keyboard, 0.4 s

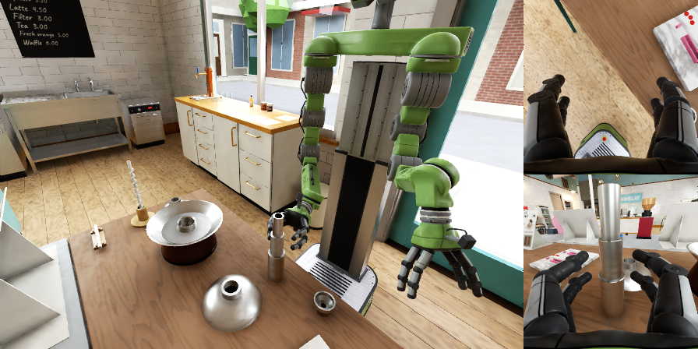R 69 504 563, -52 0 -86, -86 0 52, 62, tips 18 -39 147, 18 39 147, -18 39 147, -18 -39 147. L 408 474 364, 2 87 -50, -100 0 -4, 126, tips 18 74 147, 18 -74 147, -18 -74 147, -18 74 147. Base. Camera 642, 0 46 89, 100 -1 0

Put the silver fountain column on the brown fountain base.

R> a13 s21 x14 thumb 0 7 0 index 0 -6 0 middle 0 -6 0 ring 0 6 0
